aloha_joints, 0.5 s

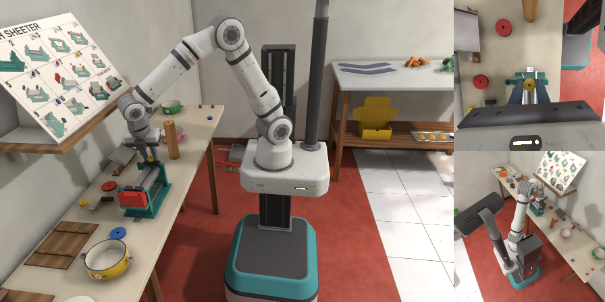R joints 57 20 105 -16 63 125, 274 -423 137, -27 -3 -96, -12 99 0, 25. Torso joints 399. Base. Camera 1151 75 713, -84 -20 -51, -20 98 -6
[0.989, 0.351, 1.826, -0.272, 1.106, 2.176, 0.23, 0.399, 0.000, 0.000, 0.000]

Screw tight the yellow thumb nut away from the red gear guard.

[0.993, 0.346, 1.831, -0.268, 1.096, 2.141, 0.35, 0.399, 0.000, 0.000, 0.000]
